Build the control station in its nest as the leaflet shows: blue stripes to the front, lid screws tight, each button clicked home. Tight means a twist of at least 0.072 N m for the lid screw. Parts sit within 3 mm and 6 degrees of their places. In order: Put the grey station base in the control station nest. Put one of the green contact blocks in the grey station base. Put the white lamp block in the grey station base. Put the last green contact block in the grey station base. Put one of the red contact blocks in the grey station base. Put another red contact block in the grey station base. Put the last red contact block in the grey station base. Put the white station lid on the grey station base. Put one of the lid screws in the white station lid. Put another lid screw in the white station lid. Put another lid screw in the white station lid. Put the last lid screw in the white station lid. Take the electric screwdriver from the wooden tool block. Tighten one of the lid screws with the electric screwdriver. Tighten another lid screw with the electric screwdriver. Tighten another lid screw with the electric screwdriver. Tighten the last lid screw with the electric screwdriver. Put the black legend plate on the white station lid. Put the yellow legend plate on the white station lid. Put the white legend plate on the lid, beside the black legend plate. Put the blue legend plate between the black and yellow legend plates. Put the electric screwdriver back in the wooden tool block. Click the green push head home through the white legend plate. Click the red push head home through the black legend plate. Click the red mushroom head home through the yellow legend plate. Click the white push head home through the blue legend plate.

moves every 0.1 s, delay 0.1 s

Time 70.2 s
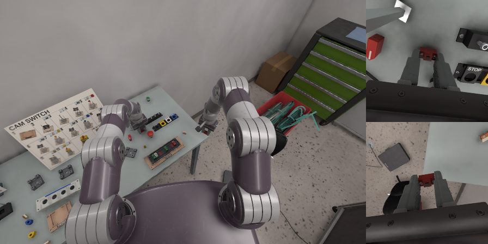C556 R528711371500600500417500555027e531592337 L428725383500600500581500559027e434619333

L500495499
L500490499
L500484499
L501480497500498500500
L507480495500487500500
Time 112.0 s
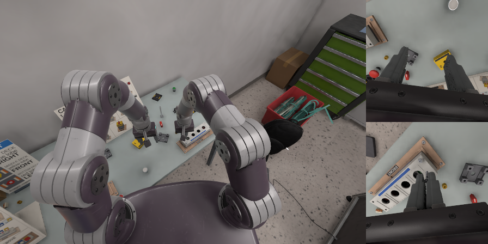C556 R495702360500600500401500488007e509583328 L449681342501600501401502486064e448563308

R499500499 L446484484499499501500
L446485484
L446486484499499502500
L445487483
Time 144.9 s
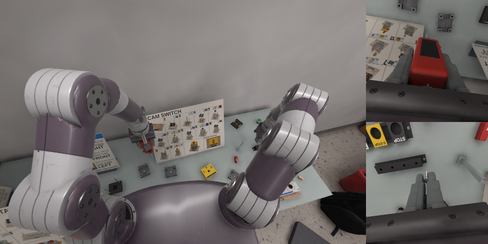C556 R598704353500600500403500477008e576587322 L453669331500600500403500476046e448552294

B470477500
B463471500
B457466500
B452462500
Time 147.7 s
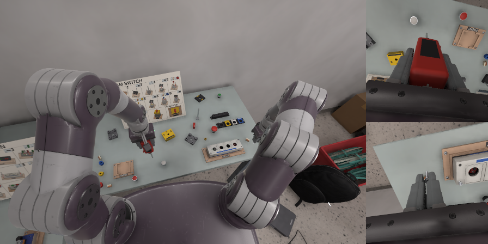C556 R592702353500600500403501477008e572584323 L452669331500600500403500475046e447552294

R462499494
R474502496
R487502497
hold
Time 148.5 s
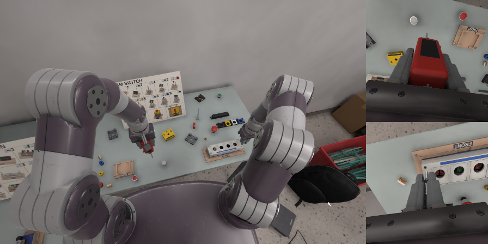C556 R576702351500600500403500477008e563581324 L452669331500600500403500476046e447552294

R501502497500501501500
R501503497
R501503497500500501500
R501503497
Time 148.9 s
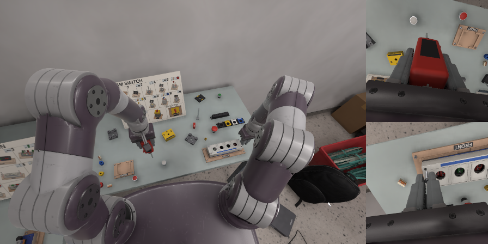C556 R577703350499600500403499478008e564582324 L452669331500600500403500476046e447552294

R501503497
R500503498
R500502499500500500500
R500501500
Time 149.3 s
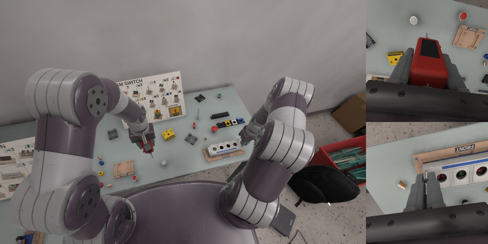C556 R577705350499600499403498477008e565583325 L452669331500600500403500476046e447552295

R500501500
R499503500
R499504499
R499504498
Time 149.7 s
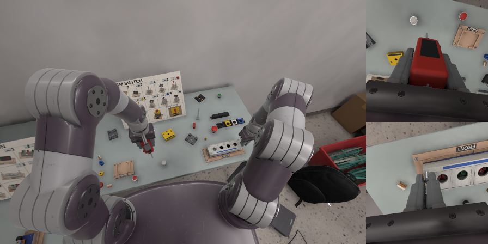C556 R577706350498600499403498477008e565584325 L452669331500600500403500476046e447552294

R499504499
R499504499
R500504499
R500504499
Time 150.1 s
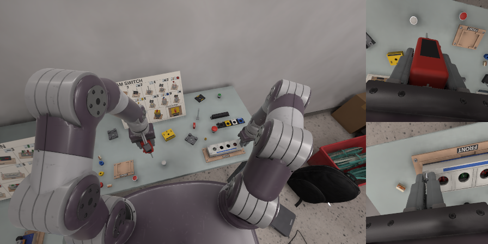C556 R577709350498600499403498477008e566586326 L452669331500600500403500476046e447552294

R499504499
R499503499
R499503499
R500504499
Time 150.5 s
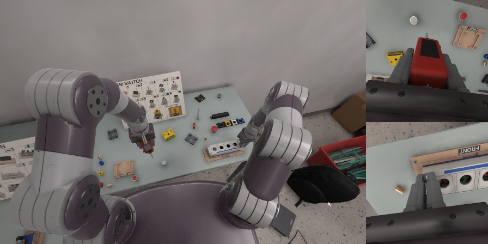C556 R577711350498600499403498477008e566588327 L452669331500600500403500476046e447552294

R500504499
R499504499
R499504499
hold
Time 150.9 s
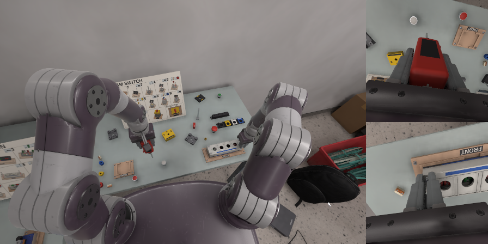C556 R577713350498600499403498477008e566590327 L452669331500600500403500476046e447552294

R499499499
hold
R500499499
hold
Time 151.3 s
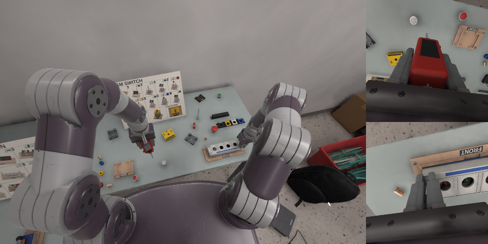C556 R577713350498600499403498477008e566590327 L452669331500600500403500476046e447552295

hold
hold
R500499499500500500512
hold
hold
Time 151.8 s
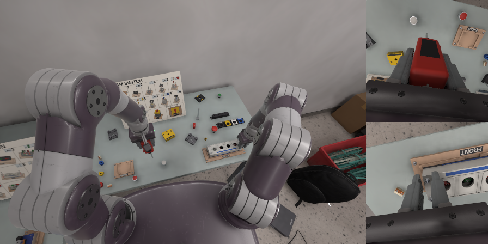C556 R577713350498600499403498477020e566590327 L452669331500600500403500476046e447552294

hold
R499496499
R499491499
R499487498
R499485498
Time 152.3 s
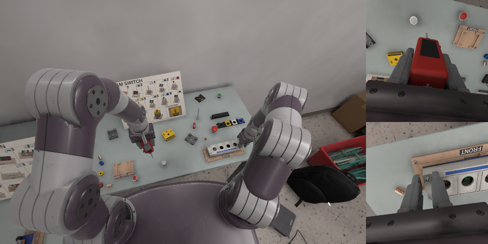C556 R577712350498600499403498477020e566589327 L452669331500600500403500476046e447552294

R496485505500494500500
R491489516500483500500
R486492527500473500536
R483493532500467500500
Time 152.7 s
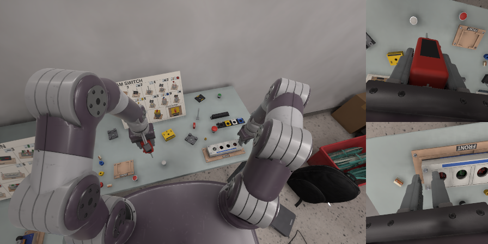C556 R576706353499600499406498466020e564585327 L452669331500600500403500476046e447552295

R482495534501464500500
R482498535501464500500
R482502535501464500500
R482505535501464500500
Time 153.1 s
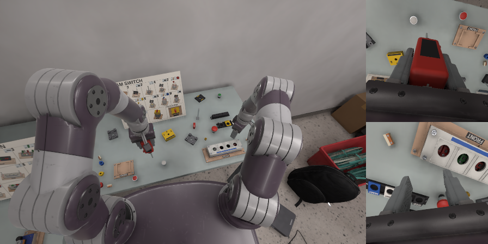C556 R569705368499600499435498424056e558588332 L453669331500600500403500476046e447552294

R482509535501464500500
R482511535501464499500
R483512533502466499500
R485511530502470500500
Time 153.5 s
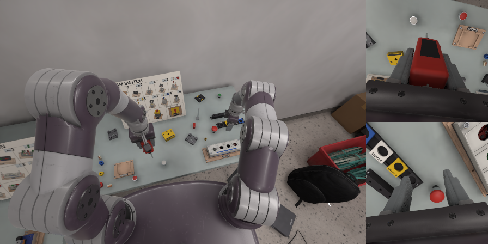C556 R561709383500600498483498401056e552598339 L453669331500600500403500476046e447552294

R488509523501476500500
R492507515501483500500
R495504508501491500500
R498501503501497500500
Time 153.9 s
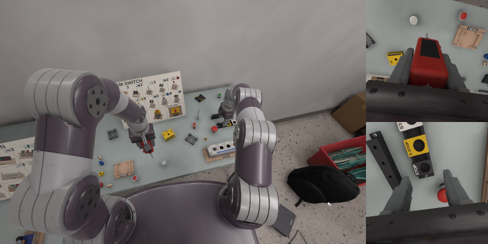C556 R556713394500600499520499402056e548609343 L453669331500600500403500476046e447552294

hold
hold
hold
hold
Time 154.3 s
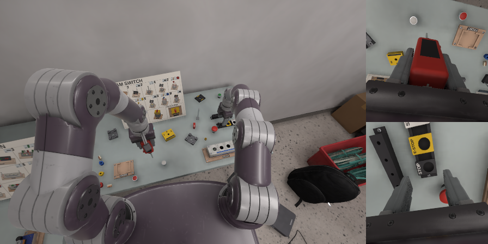C556 R556713395500600500523500403056e548610343 L453669331500600500403500476046e447552294

R501507499
R502515500
R503520500
R503520500
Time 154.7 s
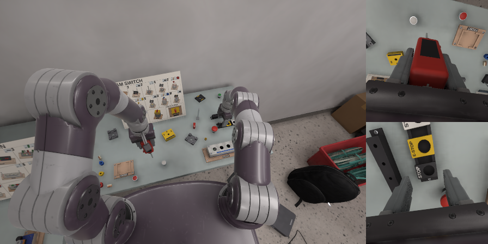C556 R557718395500600499523499403056e548613343 L453669331500600500403500476046e448552294

R501517499
R500512499
R499505499
hold
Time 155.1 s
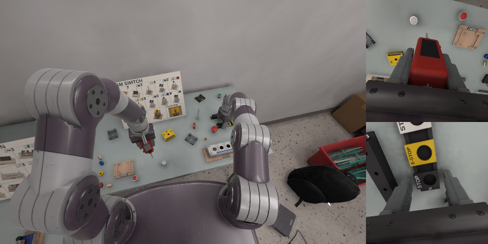C556 R557725395500600499522499403056e549621343 L453669331500600500403500476046e447552294

R499499499
R500499499501500500460
R500499499501500500460
R500498499500500500460
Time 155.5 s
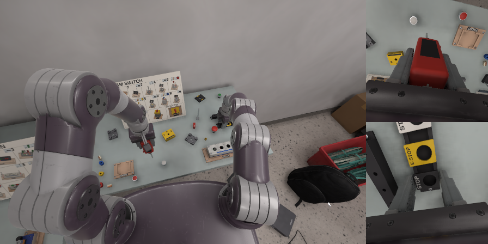C556 R557725395500600500522500403041e549622343 L453669331500600500403500476046e447552294

R499498499500500500490
R499499499500500500490
R499499498500500500490
hold
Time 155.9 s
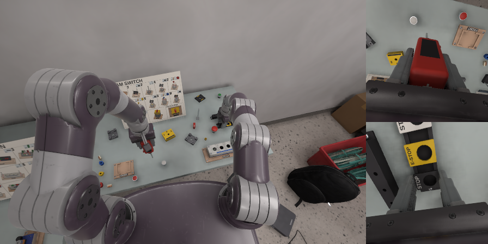C556 R557725395500600500522500403041e549622343 L453669331500600500403500476046e447552294

R500498499
hold
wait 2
R499495499
R499490499
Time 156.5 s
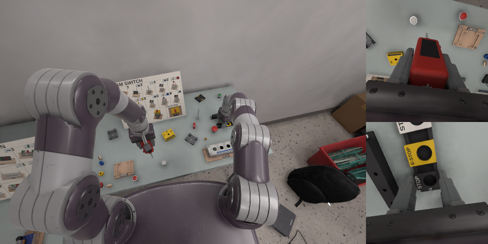C556 R557725395500600500522500403041e549622343 L453669331500600500403500476046e447552294

R499483498
R498479497
R489477492
R478477486
